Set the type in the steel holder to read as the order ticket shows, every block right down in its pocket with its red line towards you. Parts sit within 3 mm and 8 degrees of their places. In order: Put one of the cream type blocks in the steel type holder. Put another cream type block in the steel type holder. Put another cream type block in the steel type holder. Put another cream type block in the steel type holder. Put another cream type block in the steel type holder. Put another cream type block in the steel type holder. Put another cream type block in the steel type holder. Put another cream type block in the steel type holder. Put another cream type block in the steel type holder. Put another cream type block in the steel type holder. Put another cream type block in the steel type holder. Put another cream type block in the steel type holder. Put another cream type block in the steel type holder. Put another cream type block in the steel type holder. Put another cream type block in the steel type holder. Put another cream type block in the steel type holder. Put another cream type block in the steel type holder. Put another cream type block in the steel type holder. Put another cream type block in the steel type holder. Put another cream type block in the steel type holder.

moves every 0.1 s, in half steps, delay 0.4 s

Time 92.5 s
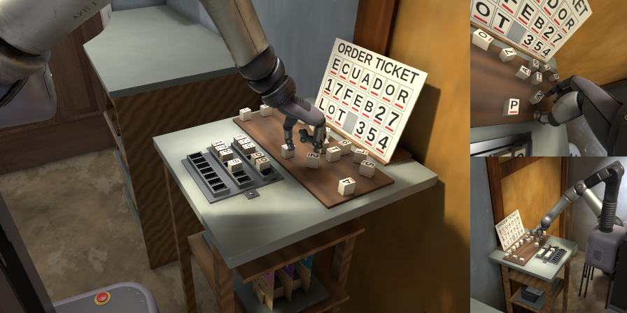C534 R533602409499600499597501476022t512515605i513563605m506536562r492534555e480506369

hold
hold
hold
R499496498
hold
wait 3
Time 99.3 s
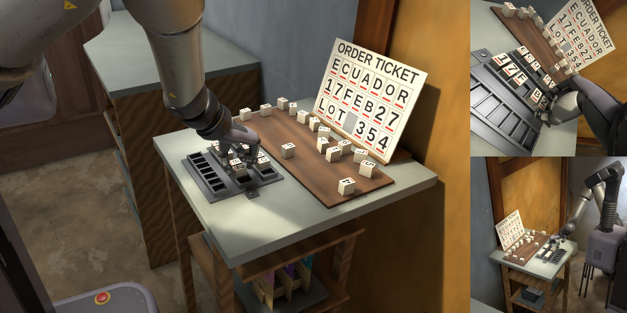C534 R499606401500600500590500544019t512517605i513561605m505536558r492534551e474502343

R624494541467502485500r500500501
R633500546465504483500e508508653
R637506548464502482500
R634512548464502482500
R626516544467502482500
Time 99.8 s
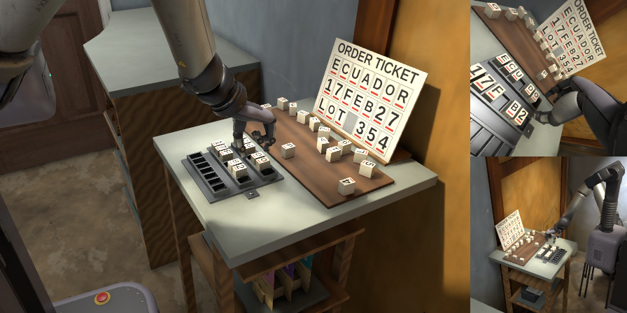C534 R511599404505599488590501544021t512515605i513563605m505536562r492534555e472494360

R611516540471502484500
R581514530479500488500
R553510518485500493500
R526504508492500496500
hold
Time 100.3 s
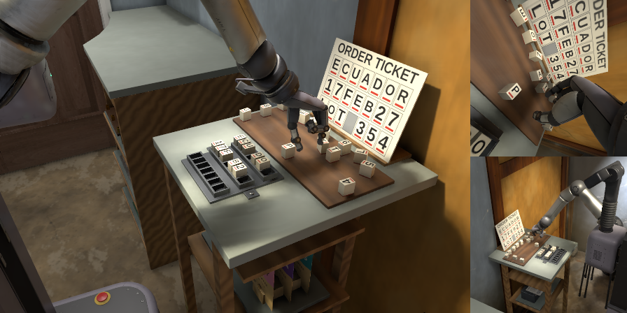C534 R539601412515592465591501542021t512515605i513563605m505536562r492534556e475504386

hold
hold
hold
R499502498
R497506500
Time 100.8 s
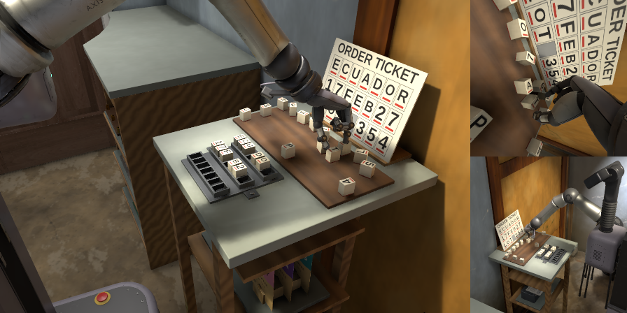C534 R548603415519588457591501542021t512515605i513563605m505536562r492534556e477510390

R497510500
R497512500
R497514500
R497514500
R497514500
R497512500
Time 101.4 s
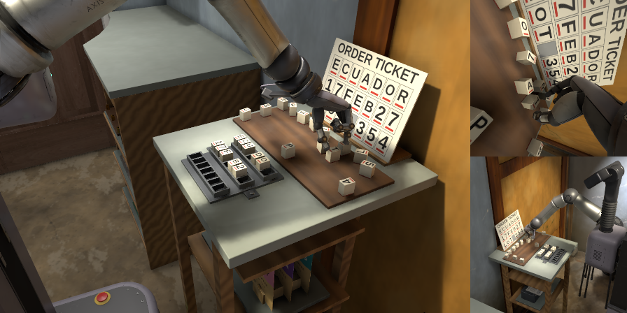C534 R548604415519588457591501542021t512515605i513563605m505536562r492534556e477511390

R498512501
R498510501
hold
hold
hold
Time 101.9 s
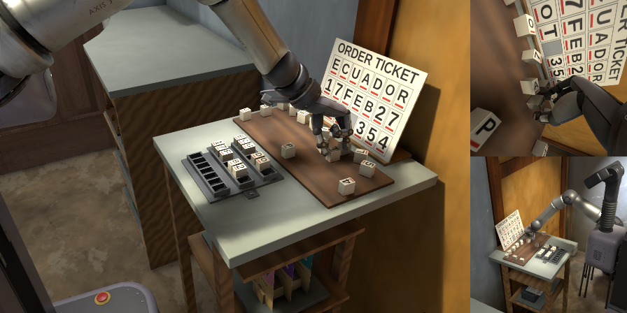C534 R548607414519588457591501542021t512515605i513563605m505536562r492534556e478513391

R498500501500502500500t500507500i500494501
Rt500512500i500489501
Rt500509500i501491500
Rt500506499i501493498r500500499
R497494502500498500500t500506498i501493498m500500498r500500497
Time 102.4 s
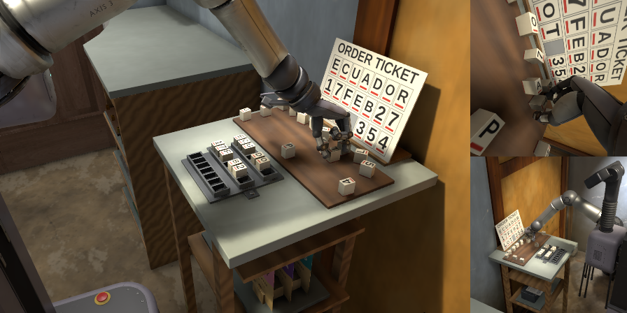C534 R548608414519588457591500542021t512515605i512563605m505536562r492534556e478513391

R497484502t501508498i501492498m500500497
R496468501
R494452499t501506499i501494499m500500497r500500498
R482444499
R460446497t500506499r500501498
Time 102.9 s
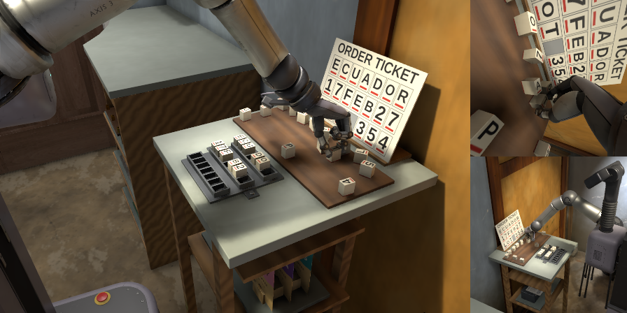C534 R548607414519588457591500541010t512523604i512556605m505536561r492534554e478513391

R426460494
R394474493500498500500
R364488490
R345494487
R335498484498498501500
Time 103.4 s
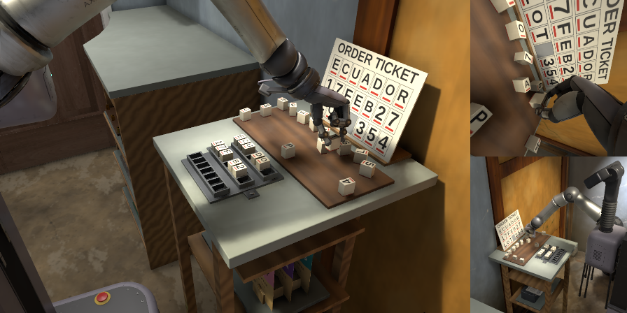C534 R545599414519588457591500541010t513523605i513556606m505536557r492534551e473504389

R331502485
R331506485498496501500e452462505
R335510484t501507498
R348512485500498500500i501493498
R366512486500498500500m500501499
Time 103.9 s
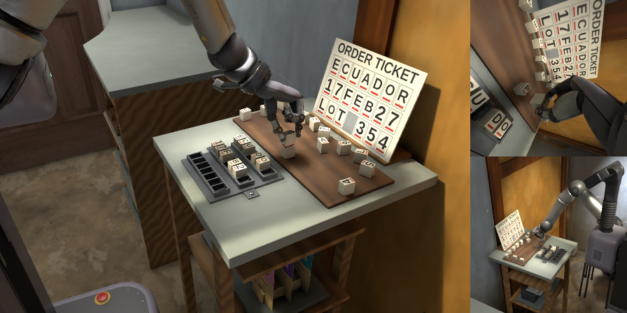C534 R517596412520588458590500543010t513523605i513556606m505536557r492535550e462491391

R399512490r500500499
R434508494
R463504497t500506499i500495499
hold
Rr500500501
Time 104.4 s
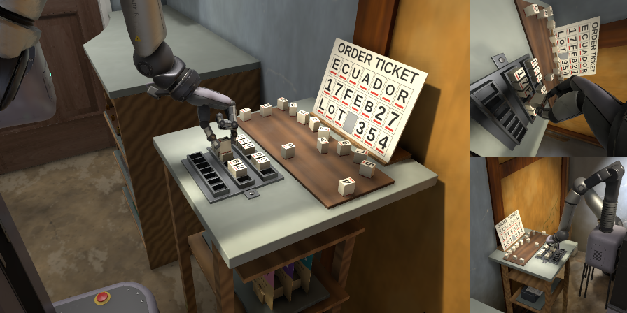C534 R487599409521588458590500544010t513524604i513556605m505537557r492535550e455488394

Ri501494499
hold
hold
hold
hold
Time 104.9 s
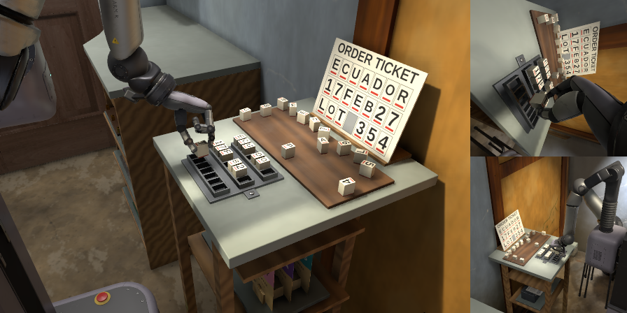C534 R480599408521588458589500545010t513524605i512556606m505537556r492535550e454488395

R501500502
hold
hold
R498500501
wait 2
R497504500500502500500e512506499
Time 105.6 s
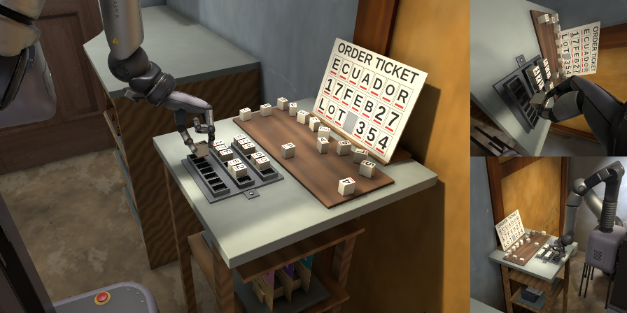C534 R481600408521588458589500545010t513524605i513556606m505537556r492535550e454488395

R499510498500504500500e522512496
R499518498e532522499
R499526498500504500500e535530504
R499530498e533532511
R498532501e526534516
R498530501e525532514
R498526501e525530507
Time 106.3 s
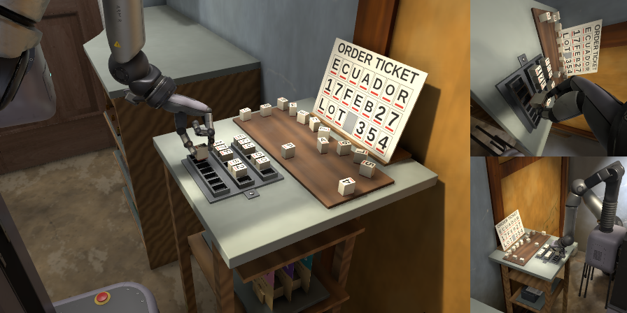C534 R480602408520588457590500543010t513524605i513556606m505537556r492535550e458491395

R500520500e528526497
R500514500e527522493
Re519514491
R498504501
hold
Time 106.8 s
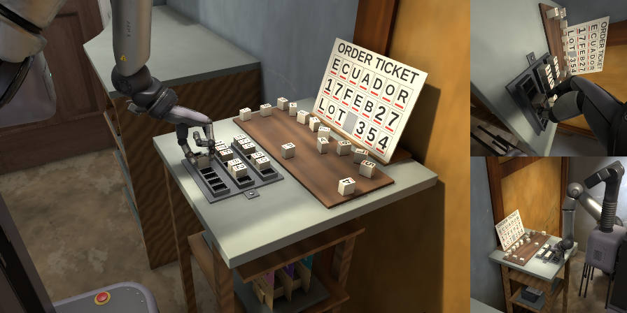C534 R480608408520588457591500542010t513524605i512557606m505537556r492535550e463497397

hold
R500500500t503506499m500499501
hold
hold
R498500501
Rt502505499i501495499m500500499
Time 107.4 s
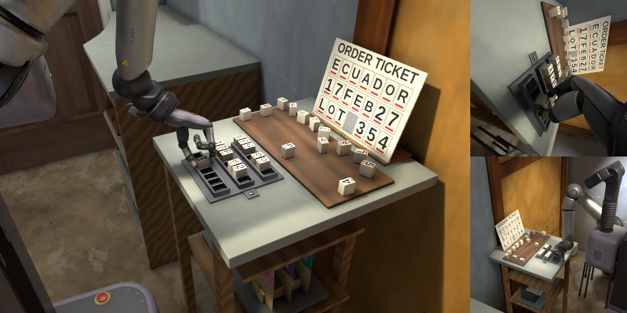C534 R480608408520588457591500542010t512524605i512556606m505536557r492535550e465498396

Rt500502500i500498500m500500499
R498502501t500499500i500501500m500500501
Rt500498500i500502500m500500501
Rt500497500i500503500
R498494501t500496500i500504500
R498486501t500493500i500505500m500500502r500500502
R500470500t501495500r500499503
R503458500500498500500m500500504r500499504
R518452504504488502500
R539454509508474504500
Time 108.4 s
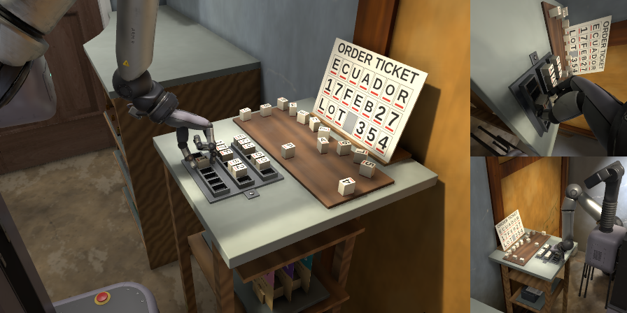C534 R480608408520588457591500542016t512520605i512561606m505536558r492535551e465498396

R572464517514456509500r500500501
R601478523519438513500
R626488527521424519500
R640496529521414522500
R649498527518410524500
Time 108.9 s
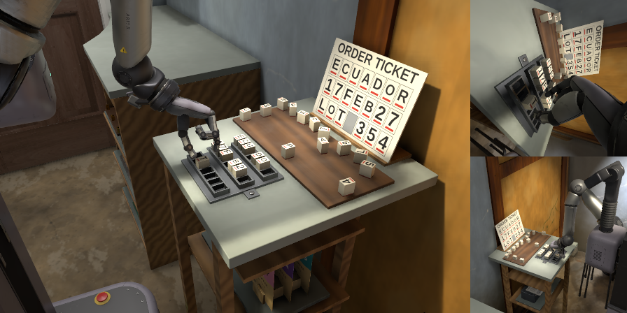C534 R484601409522590461587500549021t512516605i512564606m505536562r492534555e463490386

R650502526516408525500
R647506521512412526500
R641510521507418527500
R626512520504426526500e565620522
R607512518502436523500
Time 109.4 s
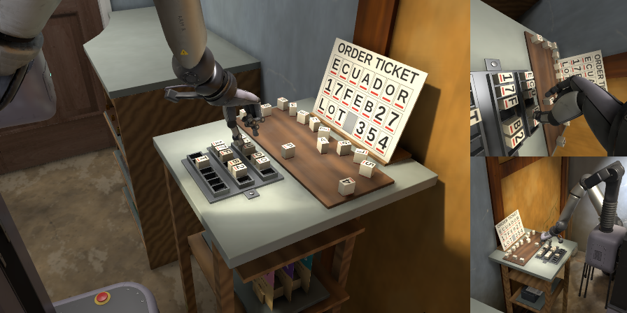C534 R509599417522597487550501587022t513516605i512564606m505536562r492534555e473496362

R591510520500444520500
R572508517499456516500
R551506512498468511500
R529502509500480507500
hold
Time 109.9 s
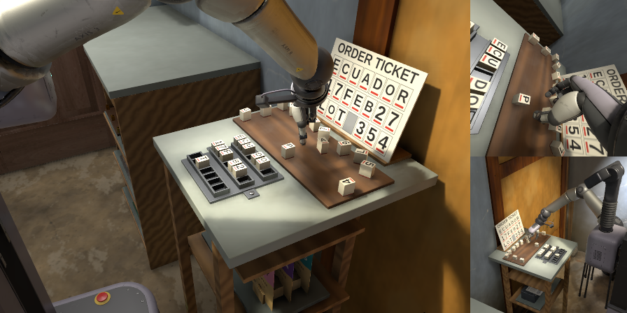C534 R535602422507600499499501600022t513516605i512564606m505536562r492534555e486519364

R504496502
hold
hold
hold
R498506501
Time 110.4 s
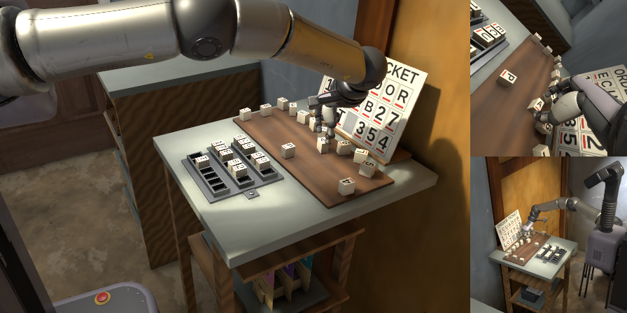C534 R543603424499600500480500598022t513516605i512564606m505536562r492534555e488533373

R497514500
R497522500
R497524500
R498520501
R498514501
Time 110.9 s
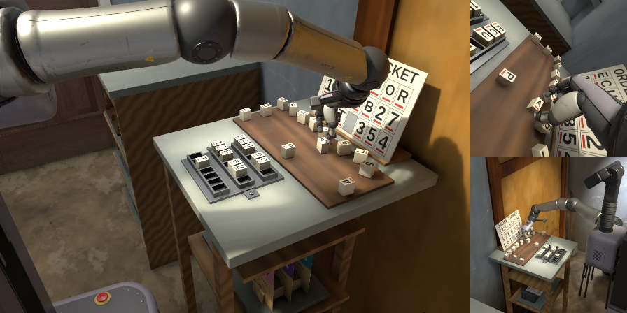C534 R544604423500600500480500598022t513516605i512564606m505536562r492534555e488534373

R497508502
hold
hold
R497498500
hold
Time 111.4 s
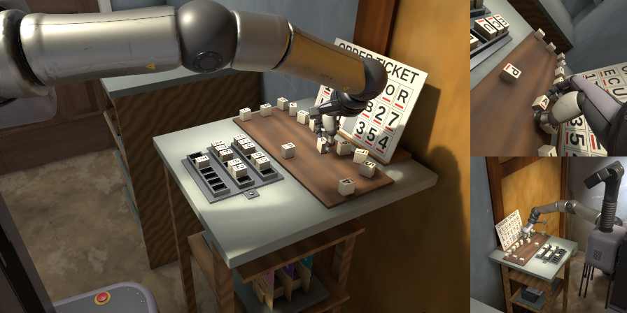C534 R544608423500600500480500598022t513516605i512564606m505536562r492534555e488537374

hold
Rt500509500i500492500
Rt500512500
Rt500506499i500492499
Rt500505499i500493499
R498490501i501493499
R498480501t500507498i501492498m500500498r500500498
R497464502t501508498m500500497
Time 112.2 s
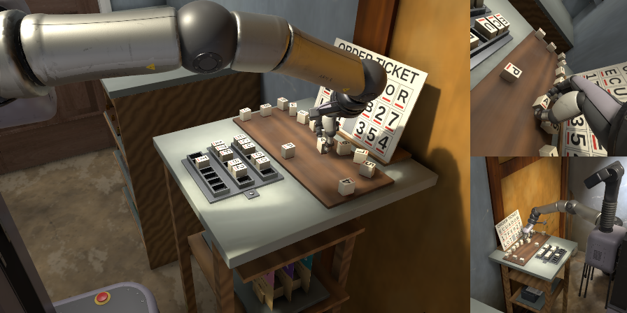C534 R544608423500600500480500598011t513523605i512558606m505536562r492534555e488537374

R496452501r500500497
R484446499499510498500t501507499m500500497
R472448496500524500500r500500498
R451460491500546500500
R433474487502564499500m500501498r500501498
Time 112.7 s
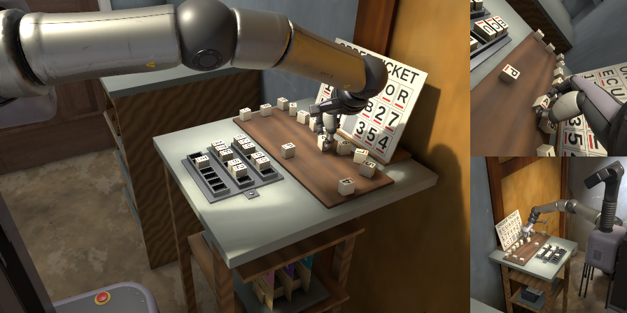C534 R544605423500600500480500598010t512523604i512556606m506536560r492534554e488534373

R412488485502584499500
R395496482501600502500
R383504479501610502500
R379510477501614502500
R387514474500608500500
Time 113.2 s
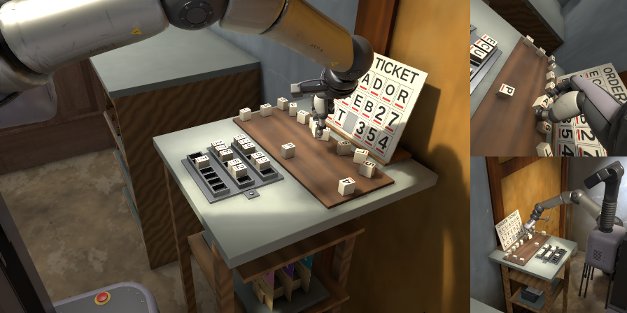C534 R537597422501600500505500600010t513523605i512555605m506537556r492534551e484513363

R398516473498600501500e461448538
R421514476497578500500e473468537
R444510484497554500500
R467506492497530500500
hold
